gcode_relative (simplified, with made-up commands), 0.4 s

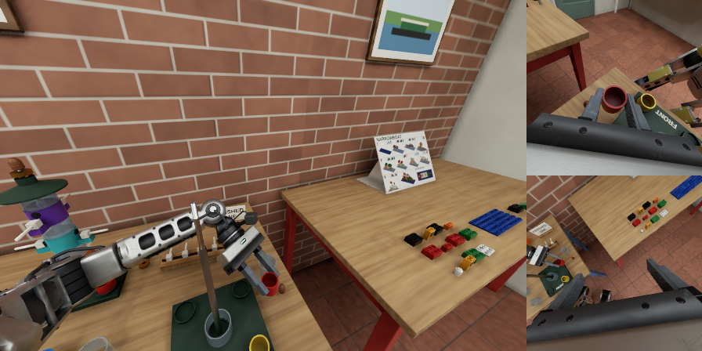R 339 -267 434, 54 20 -82, 34 -94 0, 110. L 373 130 99, -16 -80 -58, -98 19 1, 38. Base. Camera 125 36 498, 83 36 -43, 40 -92 0

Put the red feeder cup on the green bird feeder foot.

T2 G91 G1 X1.1 Y85.3 Z1.9 A0.0 B-0.2 C7.3 S33.3
